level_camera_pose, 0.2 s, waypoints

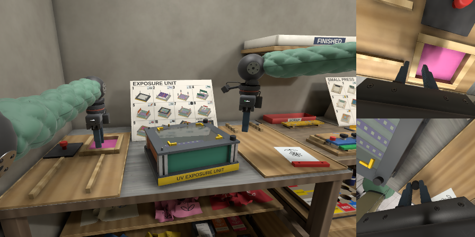R 242 225 662, 0 100 0, 38 0 92, 19. L -302 296 690, 0 100 1, -16 -1 99, 34. Base. Camera 353, 0 28 96, 100 0 0
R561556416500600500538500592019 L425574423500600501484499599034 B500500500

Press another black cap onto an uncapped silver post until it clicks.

R546554408500600500534500594000
